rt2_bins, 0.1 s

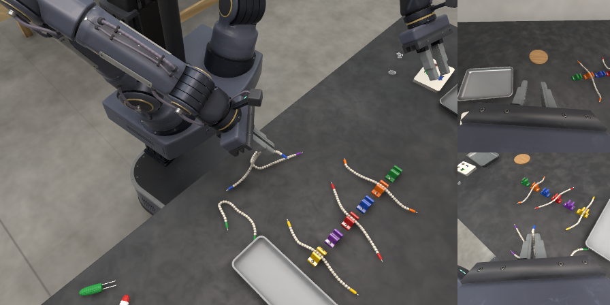R 409 -172 120, 57 37 -74, 55 -84 0, 5. L 617 241 147, 72 -27 -64, -35 -93 0, 27. Camera 640 -595 793, -35 44 -82, 79 61 -1

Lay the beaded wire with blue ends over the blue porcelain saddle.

0 134 132 139 128 127 128 254 128 128 128 128 128 128 194
